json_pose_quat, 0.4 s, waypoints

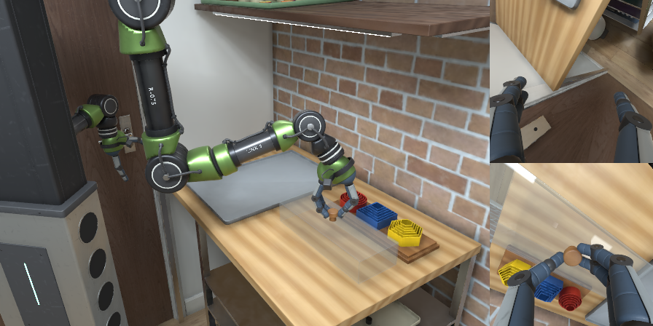R 166 -616 131, 0 0 -100, 16 99 0, 17, tips 0 -18 144, 12 17 146, -12 16 146. L 457 78 100, 53 -27 -80, -76 27 -60, 126, tips 0 75 145, 12 -74 147, -12 -74 147. Base. Camera -713 -603 682, 88 21 -43, 21 -98 -4
{"right": {"position": [0.166, -0.616, 0.131], "rotation": [0.000, -0.079, -0.997, 0.000], "gripper": 0.017, "thumb": [0.000, -0.018, 0.144], "index": [0.012, 0.017, 0.146], "middle": [-0.012, 0.016, 0.146]}, "left": {"position": [0.457, 0.078, 0.100], "rotation": [0.150, -0.539, 0.781, -0.278], "gripper": 0.126, "thumb": [0.000, 0.075, 0.145], "index": [0.012, -0.074, 0.147], "middle": [-0.012, -0.074, 0.147]}, "base": [0.000, 0.000, 0.000]}

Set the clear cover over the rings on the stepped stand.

{"right": {"position": [0.213, -0.658, 0.181], "rotation": [0.000, -0.078, -0.997, -0.001], "gripper": 0.002, "thumb": [0.000, 0.004, 0.135], "index": [0.012, 0.000, 0.139], "middle": [-0.012, -0.002, 0.139]}, "left": {"position": [0.457, 0.079, 0.099], "rotation": [0.151, -0.541, 0.780, -0.277]}}
